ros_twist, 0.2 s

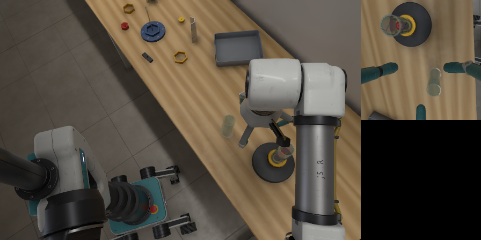R 534 8 240, 13 9 -99, -92 37 -8, 79, tips 0 -46 200, 40 23 199, -40 23 199. Base. Camera 338 -185 881, 1 40 -92, 96 -28 -11

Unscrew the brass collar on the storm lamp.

twist: {linear: {x: 0.111, y: -0.111, z: -0.024}, angular: {x: 0.00, y: 0.30, z: -1.92}}
gripper: {position: 0.079}
thumb: {thumb_x: 0.000, thumb_y: 0.000, thumb_z: 0.000}
index: {index_x: 0.000, index_y: 0.000, index_z: 0.000}
middle: {middle_x: 0.000, middle_y: 0.000, middle_z: 0.000}
cmd_vel: {linear: {x: 0.000, y: 0.000}, angular: {z: 0.00}}
